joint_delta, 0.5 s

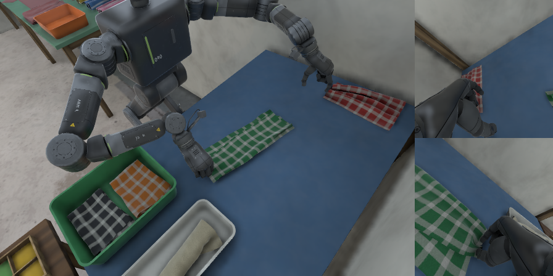R joints 64 55 -85 124 28 -77 83, 435 -204 16, 1 0 -100, 99 -12 1, 6, tips 15 30 125, 16 59 126, 6 43 75, -10 40 66, -22 39 59. L joints 67 55 -62 97 48 -73 51, 569 314 107, 0 0 -100, -98 -18 0, 48, tips 15 -4 124, 15 -89 125, 6 -44 74, -10 -41 66, -21 -39 59. Torso joints 270. Base. Camera 778 -454 740, -48 39 -79, 74 66 -12

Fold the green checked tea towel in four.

R498499498498502499499494t500508500i502489499m500500500r500500499l500500500 L500500500500500500500501t500500500i500500500m499500500r500501500l499499499 B500500500
